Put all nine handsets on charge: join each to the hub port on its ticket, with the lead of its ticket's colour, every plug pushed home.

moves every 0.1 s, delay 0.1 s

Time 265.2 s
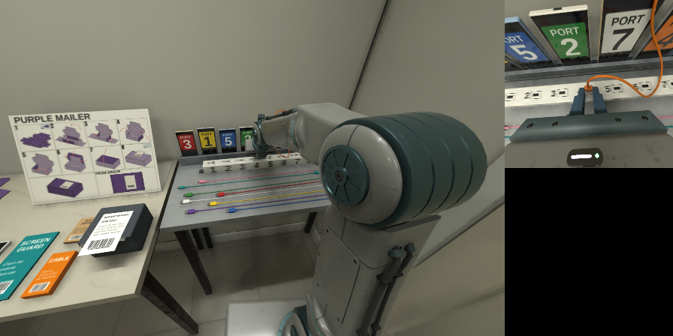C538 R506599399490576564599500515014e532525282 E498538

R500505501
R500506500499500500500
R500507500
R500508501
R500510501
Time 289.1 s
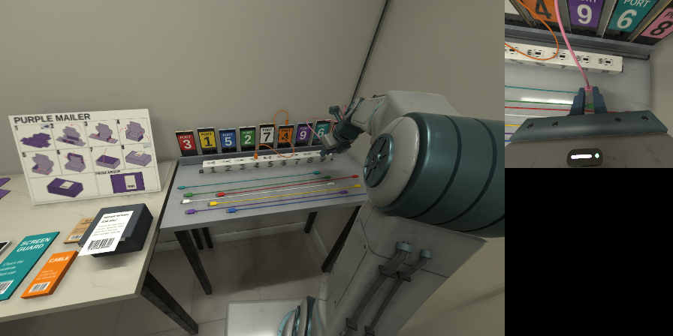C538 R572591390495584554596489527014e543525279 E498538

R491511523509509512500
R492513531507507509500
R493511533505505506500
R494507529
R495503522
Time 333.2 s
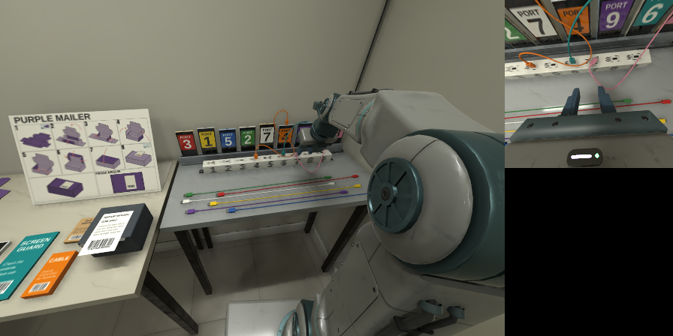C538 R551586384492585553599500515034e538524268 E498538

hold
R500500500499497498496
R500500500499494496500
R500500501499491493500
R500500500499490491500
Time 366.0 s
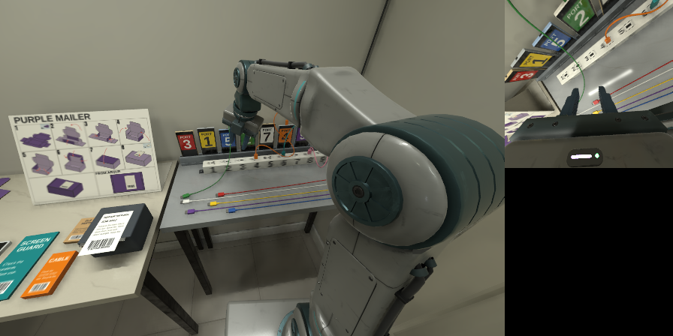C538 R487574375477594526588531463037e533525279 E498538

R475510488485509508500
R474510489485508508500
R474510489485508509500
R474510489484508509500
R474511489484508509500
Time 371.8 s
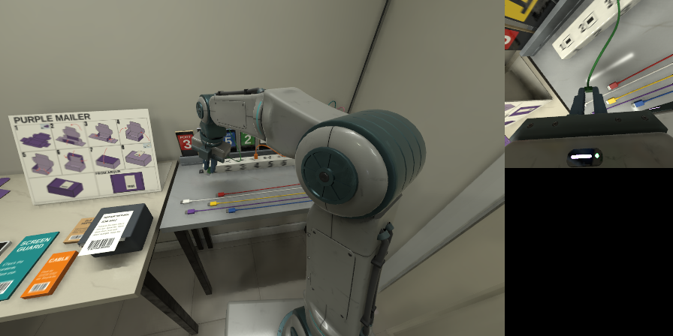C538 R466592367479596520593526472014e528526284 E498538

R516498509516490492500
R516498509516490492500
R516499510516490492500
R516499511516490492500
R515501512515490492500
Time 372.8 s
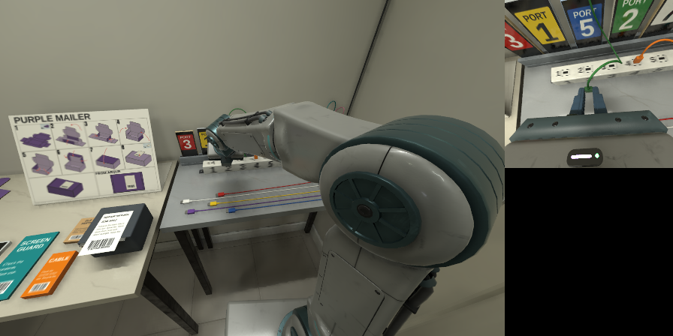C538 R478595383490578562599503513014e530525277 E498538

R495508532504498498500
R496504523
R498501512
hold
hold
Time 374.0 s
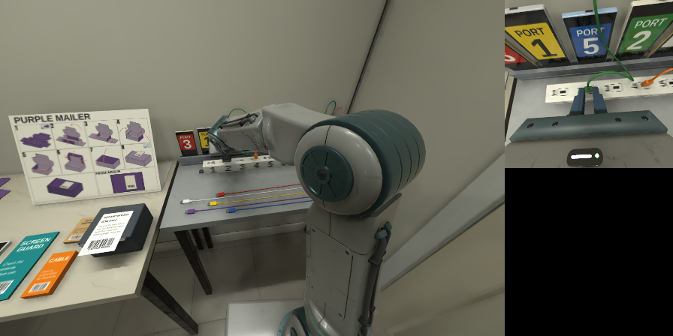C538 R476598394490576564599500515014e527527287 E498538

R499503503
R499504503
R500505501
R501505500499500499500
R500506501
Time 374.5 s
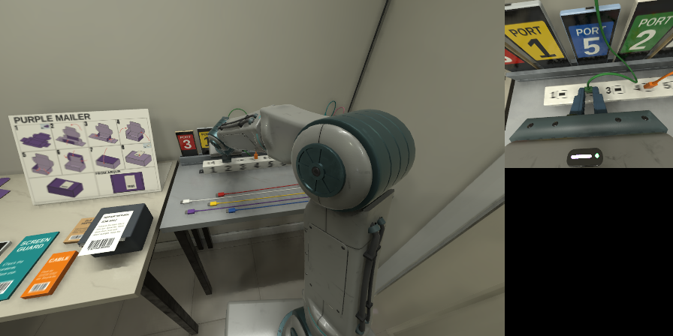C538 R476599395490576564599500515014e527528288 E498538

R500507501
R500508501499500500500
R500511502498500500500
R500512502
R500514502
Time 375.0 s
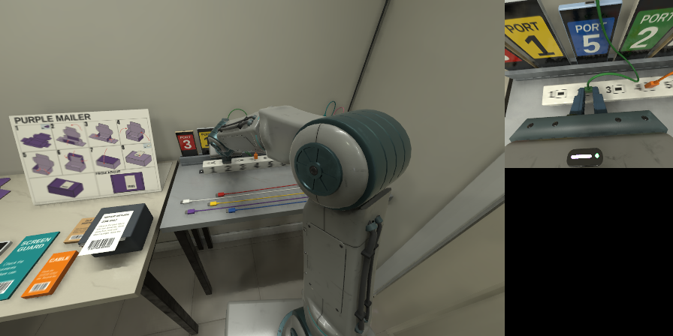C538 R475601396490576564599500515014e526528290 E498538

R500513503498500500500
R500514503
R500516503496500499500
R499501501500500500500
hold
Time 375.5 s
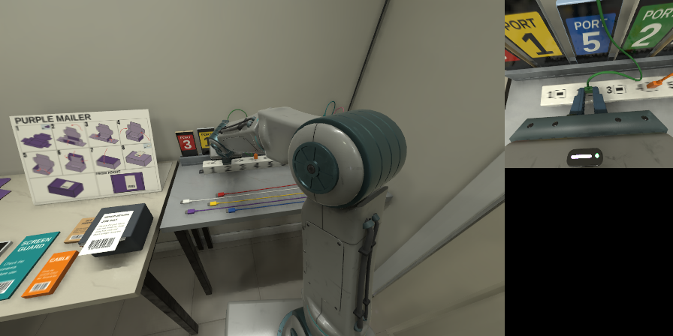C538 R475602396490576564599500515014e526528290 E498538

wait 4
R500500500
hold
R500500499
hold
hold
R500500499499500500517
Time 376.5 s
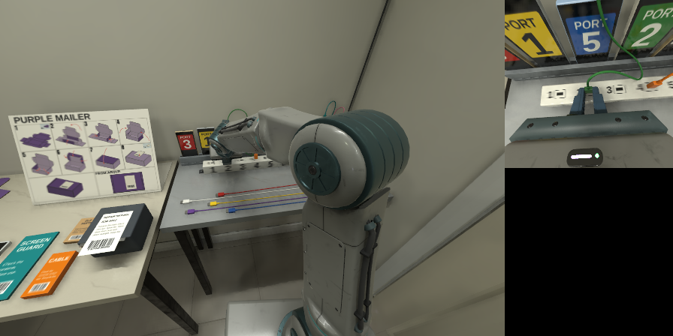C538 R475602396490576564599500515014e526528289 E498538

hold
R500500500
R500500500500500500500
R501498496
R503494488500499499500
R504489479498497497500
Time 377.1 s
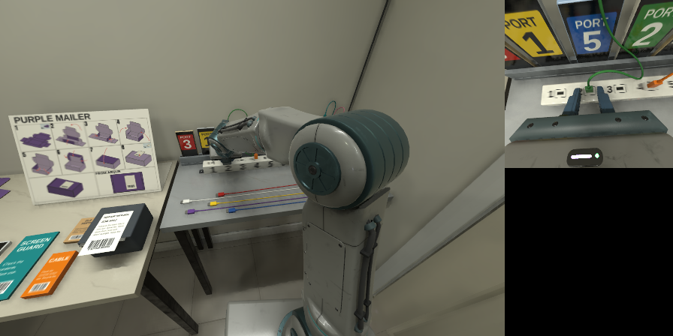C538 R476601394490576564599500515031e527527287 E498538

R505485472496494494500
R505483470494491491500
R505482471492488489500
R508483475491487488500
R515486480491487488500
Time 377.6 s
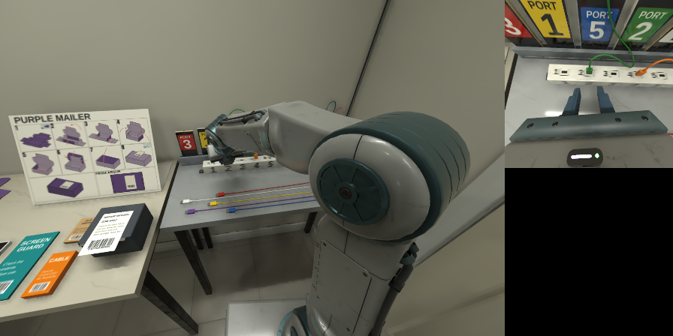C538 R478594381492583555595489530031e530525277 E498538

R524489485491487488500
R533491490491487487500
R541493493491486487503
R547495496491486487500
R553496498491487488500
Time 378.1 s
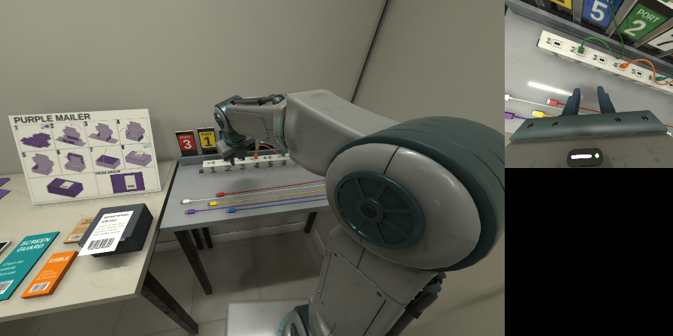C538 R493589374500591541581476554034e532524273 E498538

R556497500491487488500
R558498501491487487500
R559499502491487487500
R560499503492488488500
R561500504492488488500
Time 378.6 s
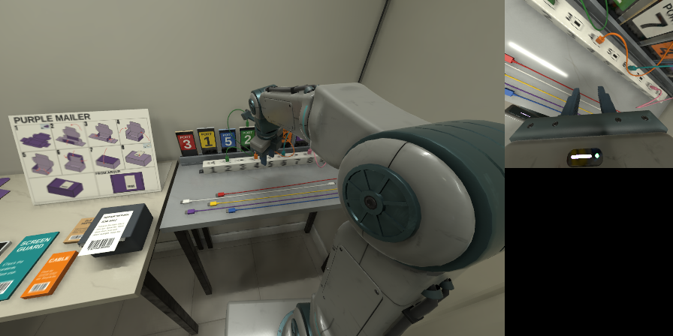C538 R525587374513596526558471576034e535524274 E498538

R560500504492488488500
R560501505492489489500
R560501505493489489500
R560502505493488489500
R560502505492488488500
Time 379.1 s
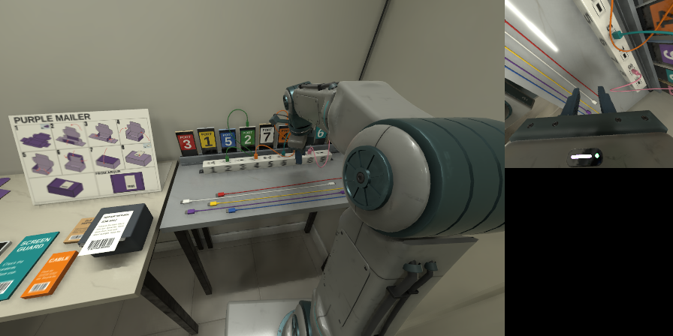C538 R552588376526595518538473588034e538525279 E498538

R561502505492488488500
R559504505492487487500
R559505504492487487500
R556507504492487487500
R553509505492487487500
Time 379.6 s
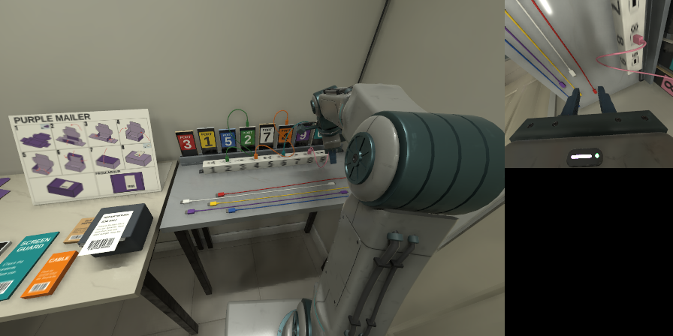C538 R583590378542590512512482598034e542527287 E498538

R544514504492487487500
R532520503491487488500
R521526503492488489500
R515530503494490491500
R512529502496493493500
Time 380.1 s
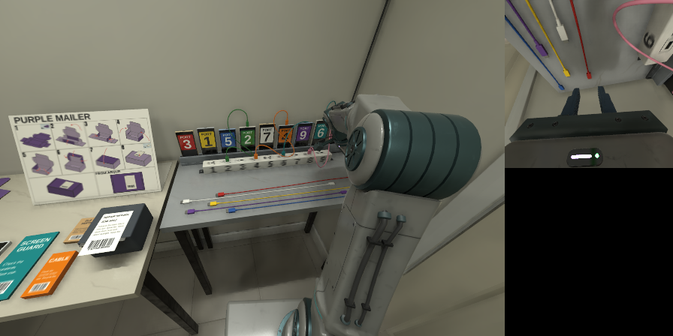C538 R601599380557581510488496599034e545529293 E498538

R510524501498496496500
R506516501
hold
hold
hold
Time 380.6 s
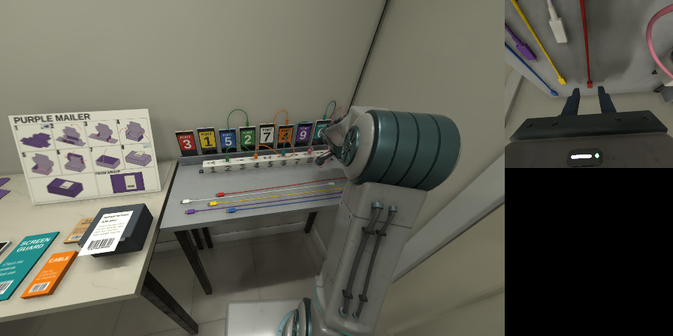C538 R604608380561579511483500599034e545530296 E498538

hold
R508506503500500500485
R515510505
R515512505
R508508502
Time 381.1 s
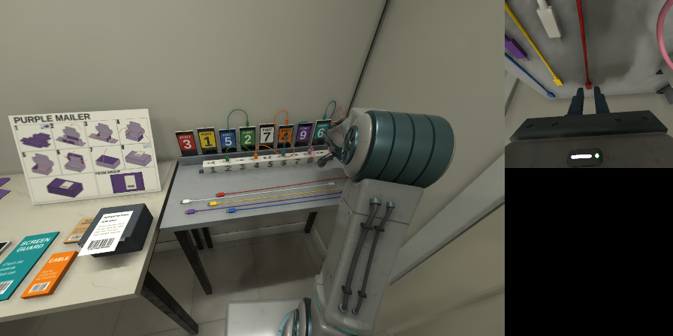C538 R609611382561579511483500599019e547531299 E498538

R503507501
R502505500
R500504500
hold
R500501500
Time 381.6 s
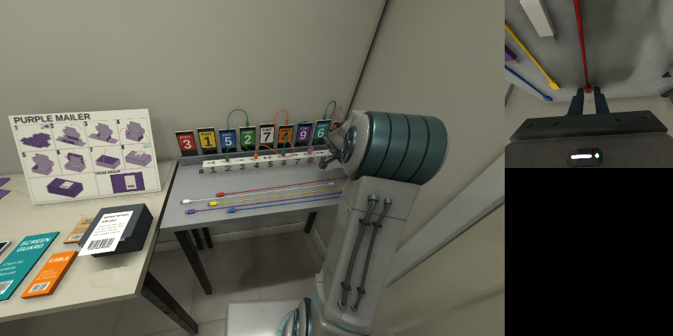C538 R609613382561579511483500599019e548532300 E498538

hold
R500500500500500500481
R500500500
hold
hold
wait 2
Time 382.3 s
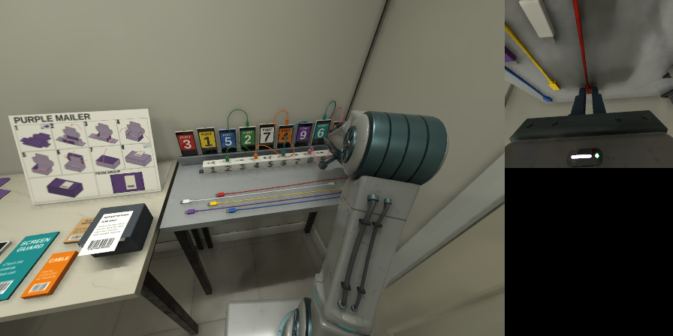C538 R609613382561579511483500599011e548532300 E498538

R498492500502502502500
R494483500503504504500
R486475500505506507500
R477473501506508509500
R465470501508510511500
R456470501509511513500
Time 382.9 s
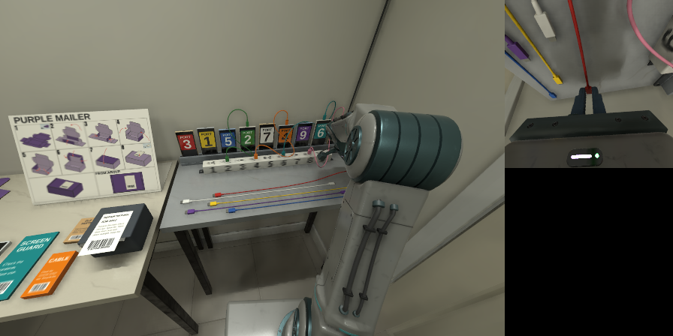C538 R602604382553584512493491599011e546529294 E498538

R449471501509511514500
R447473501509511514500
R444475501509511513500
R443477501509511513500
R443479501508511513500
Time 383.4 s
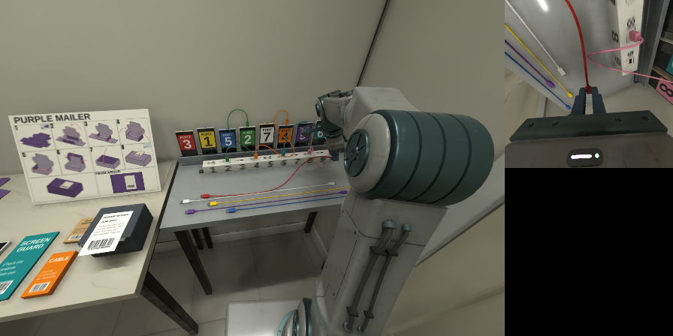C538 R576590383536592518516475595011e541526286 E498538

R443480502508511512500
R442481502508511512500
R441482501508510512500
R442482501508510512500
R442483501508510512500
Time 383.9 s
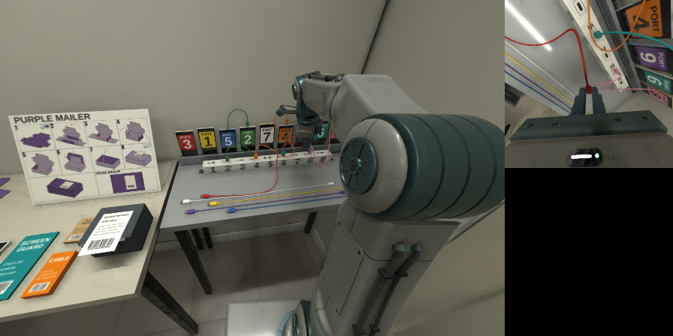C538 R547580384521594526539467586011e537525281 E498538

R441484501508510512500
R441484501508509512500
R441484502508509512500
R442484502508510512500
R441485501508510511500
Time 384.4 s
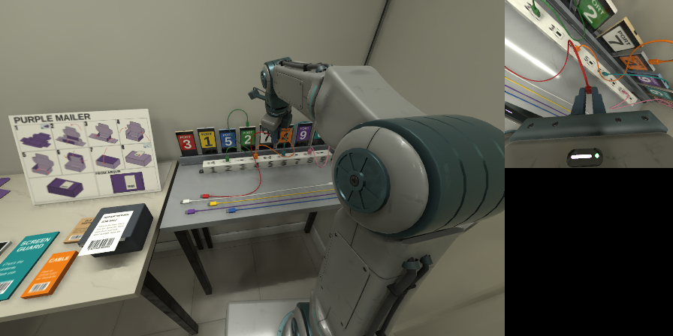C538 R517571385507592538560466572011e534525278 E498538

R441485501508510511500
R441486502509509512500
R441486503509509512500
R441486503508510512500
R441487503508510512500
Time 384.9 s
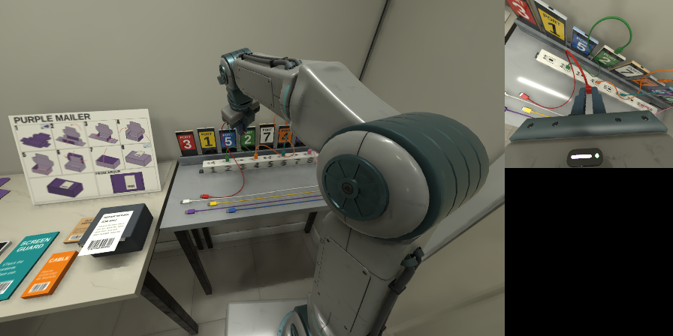C538 R487564386497586551578470556011e530525281 E498538

R442487503509510512500
R441488503509510512500
R441489504509510512500
R441490506509511513500
R442492508509511513500
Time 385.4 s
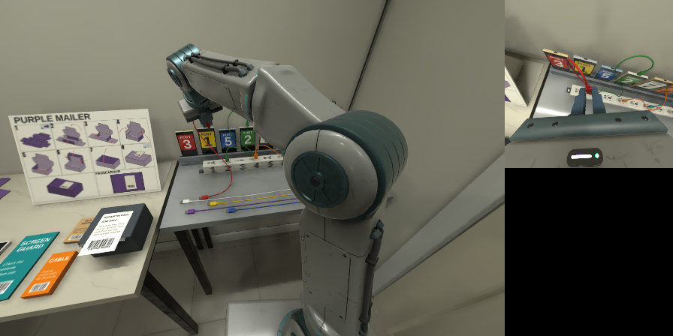C538 R457558388490576564591481537011e520529289 E498538

R444497511509511513500
R455510518509510512500
R469521526508509511500
R484525532506507508500
R492523533504504505500e490512520
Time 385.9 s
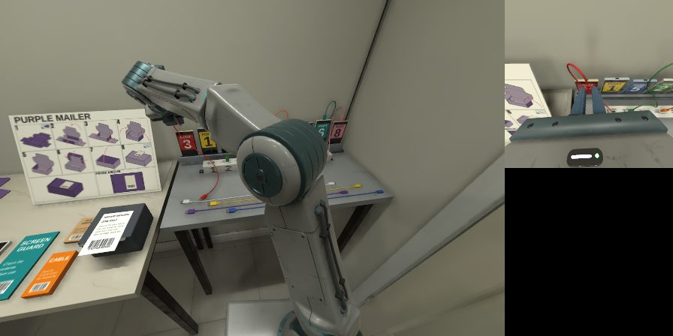C538 R435562397489564576598497518011e507535298 E498538

R497516528503502503500
R499511522
R499505511
hold
R500499500
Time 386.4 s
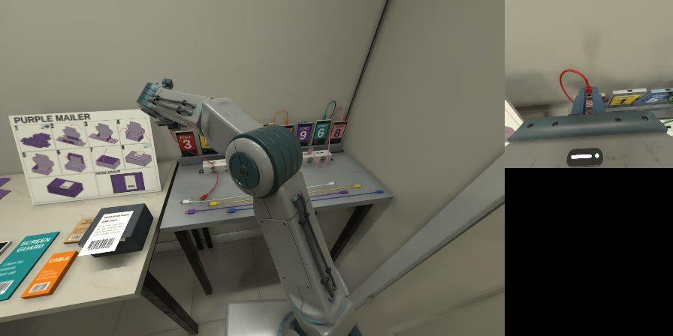C538 R433568408489561578599500515011e505539304 E498538

hold
R500500500
hold
R500501499
R500502499
R500503499
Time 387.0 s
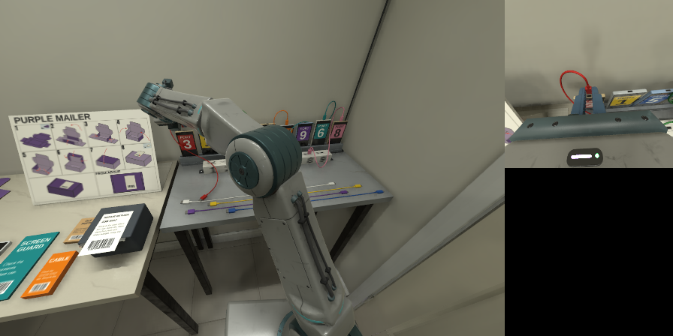C538 R433568408489561578599499515011e505539304 E498538

R500503499
R500504499
R500505500
R500506500499500500500
R500507500
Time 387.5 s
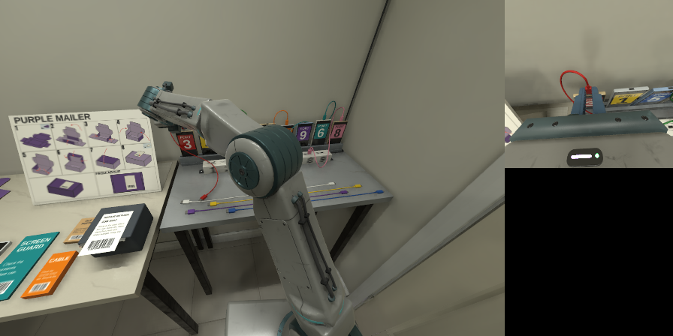C538 R433570408488561579599500515011e505539304 E498538

R500508501
R500509501498500500500
R500511502
R500513502
R500515503497500499500
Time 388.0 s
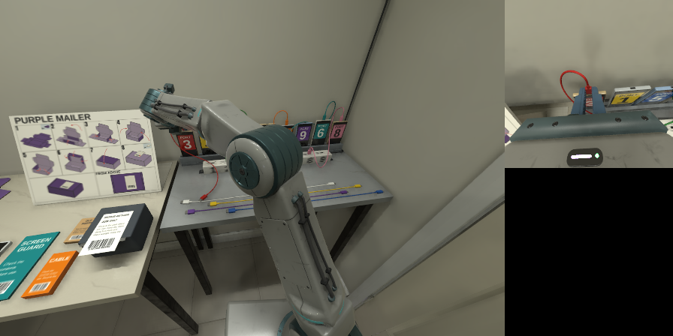C538 R433571408488561579599501515011e505539304 E498538

R500516503
R500516503
R499518503
R499501501499500500500
hold
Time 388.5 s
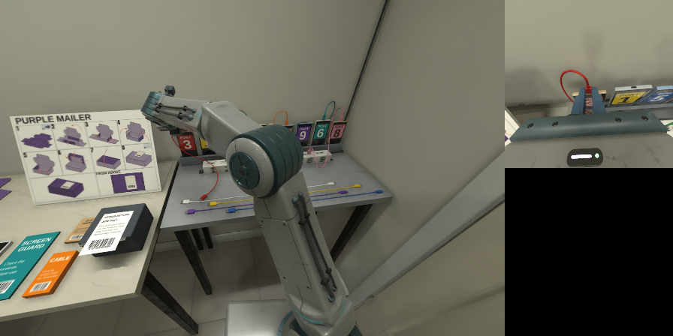C538 R432572408487560579599501515011e505539304 E498538

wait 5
R500500500
hold
hold
R500500500500500500517
hold
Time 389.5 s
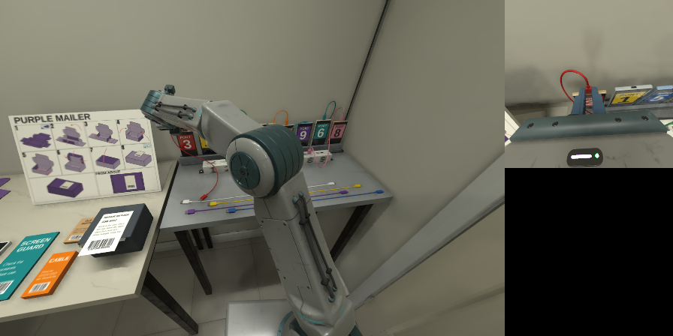C538 R433572408487561578599501515011e505539304 E498538

hold
hold
R501499495
R502496487499500500500
R504492475496501501500
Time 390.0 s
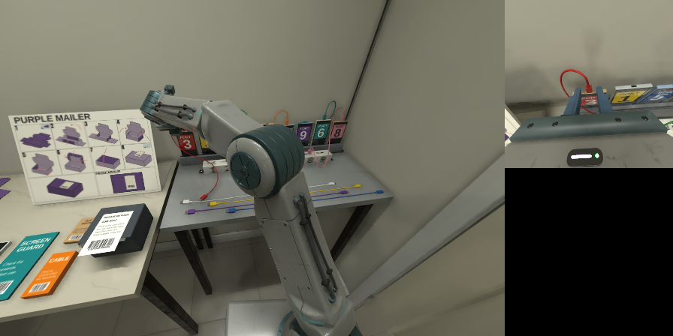C538 R433572405487561578599501515028e506537302 E498538

R506491466492503502500
R507492458488504503500
R507494455484505503500
R508497457482506504500
R509500462481506504500
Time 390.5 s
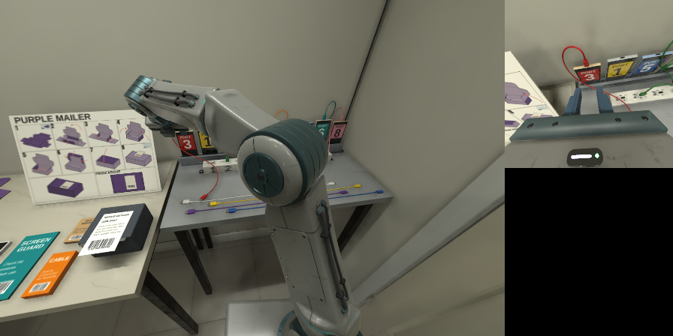C538 R436568385489576564599509507028e511532294 E498538

R511502468480506504500
R511504474480506504500
R512507480480506505509
R514508484480506505500
R515509487481506504500
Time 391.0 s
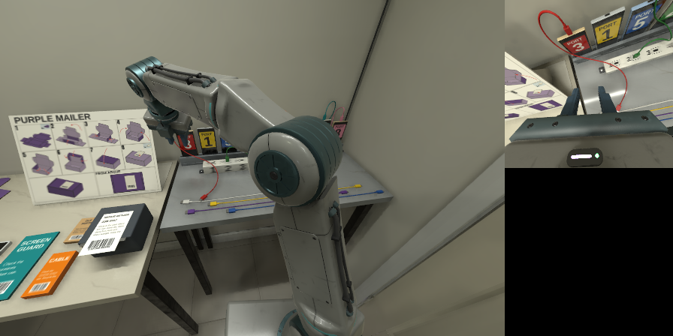C538 R442571373487592537598517493037e515532294 E498538

R515510489481506504500
R515511491481506504500
R516511493480506504500
R516512494481505504500
R516512495481506505500
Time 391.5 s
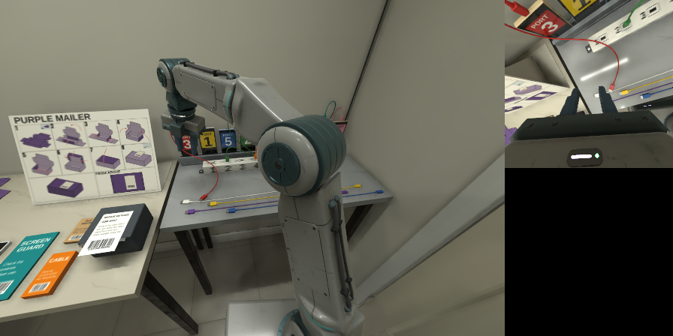C538 R449576368482598507595519477037e518533300 E498538

R516512495481506505500
R516513496481506504500
R516514496481506504500
R515514496481506504500
R514515496481506505500
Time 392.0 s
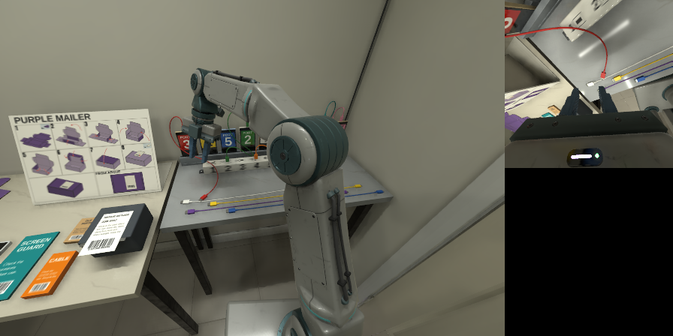C538 R458584365472593475590516459037e522536307 E498538

R513515495481505505500
R513516495481505504500
R511518495481506504500
R507521494481506504500
R503525493481506504500
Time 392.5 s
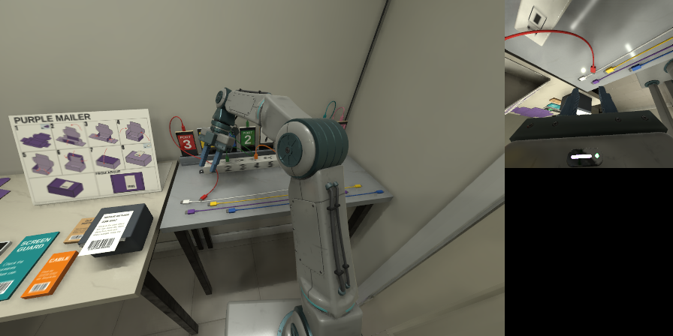C538 R463592363462579452585509447037e526539315 E498538

R498529492483505504500
R495531490486504503500
R494529490491503502500
R494524492495502501500
R496515494
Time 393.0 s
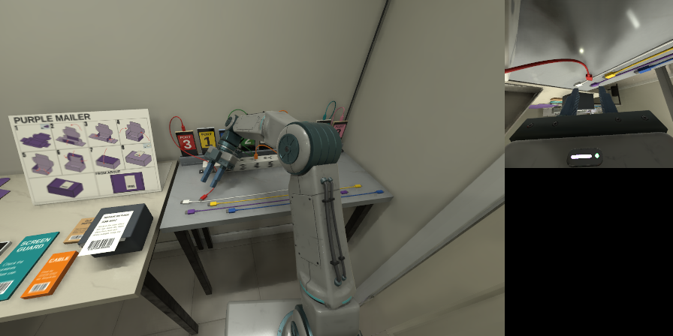C538 R461606359455565439581501441037e527544321 E498538

R498507497
hold
hold
R496505494500497500485
R493510488500495501500
R493512488
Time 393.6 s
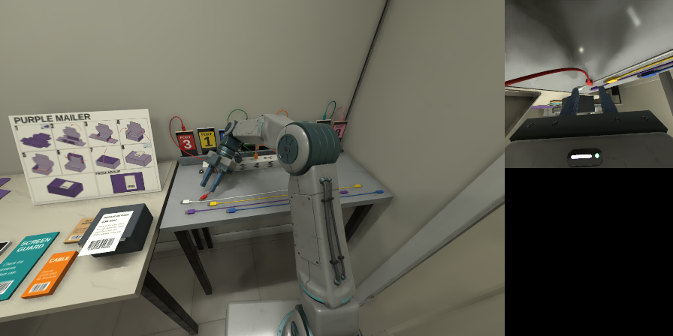C538 R459609356456565438582501443023e526544321 E498538

R497509493500499500500
R498506497
R499505499
R500504500
R500503500
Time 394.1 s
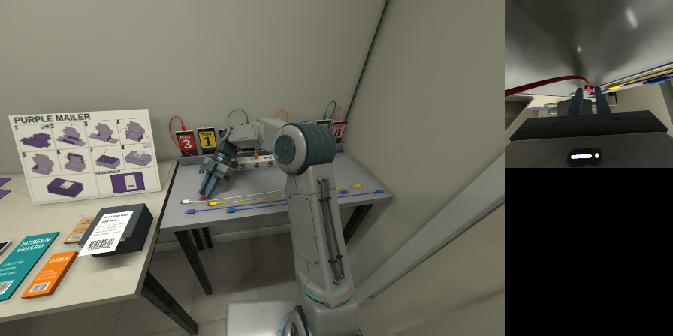C538 R457613354457565437583501444022e526545322 E498538

hold
hold
R500500500500500500478
hold
hold
